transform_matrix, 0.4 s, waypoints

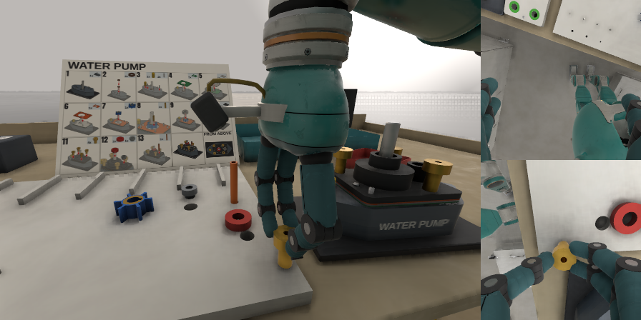R 313 -165 57, 0 0 -100, 96 -29 0, 14, tips 0 -15 144, 12 17 146, -12 16 146. L 344 275 398, 0 0 -100, 0 -100 0, 126, tips 0 75 145, 12 -74 147, -12 -74 147. Base. Head -29 18. Camera 190 -45 187, 83 -45 -31, -48 -88 0
right matrix: 0.286 0.958 -0.005 0.313 0.958 -0.286 -0.001 -0.165 -0.002 -0.004 -1.000 0.057; gripper: 0.014; thumb: 0.000 -0.015 0.144; index: 0.012 0.017 0.146; middle: -0.012 0.016 0.146
left matrix: 1.000 0.002 0.000 0.344 0.002 -1.000 -0.001 0.275 0.000 0.001 -1.000 0.398; gripper: 0.126; thumb: 0.000 0.075 0.145; index: 0.012 -0.074 0.147; middle: -0.012 -0.074 0.147
base: 0.000 0.000 0.000
head: -0.499 0.319

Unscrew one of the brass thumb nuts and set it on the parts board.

right gripper: 0.020; thumb: 0.000 -0.019 0.145; index: 0.012 0.020 0.146; middle: -0.012 0.019 0.146
head: -0.496 0.317
